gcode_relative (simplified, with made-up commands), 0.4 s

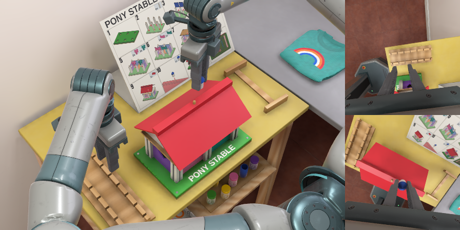R 542 5 983, 0 -1 -100, 26 -96 1, 25. L 525 340 974, 0 0 -100, 100 -7 0, 34. Base. Camera -26 666 1908, 45 -44 -78, -70 -71 0

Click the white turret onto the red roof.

T1 G91 G1 X-4.7 Y12.5 Z-11.4 A0.0 B0.0 C0.0 S15.2
T2 G91 G1 X0.1 Y0.0 Z0.0
